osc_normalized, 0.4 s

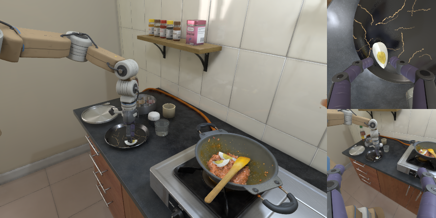R 280 -17 429, 15 93 -35, 97 -20 -13, 126, tips 0 -74 146, 0 74 147. L 311 536 42, 1 0 -100, -12 99 0, 28, tips 0 22 146, 0 -22 147. Camera 555 -141 557, -13 87 -47, 99 15 1

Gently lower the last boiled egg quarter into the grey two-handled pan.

[0.000, 0.000, 0.000, 0.000, 0.000, 0.000, -1.00, 0.000, 0.000, 0.000, 0.000, 0.000, 0.000, -0.007, -0.007, -0.017, 0.010, 0.014, 0.128, 0.51, 0.000, 0.012, 0.000, 0.000, -0.007, 0.000]
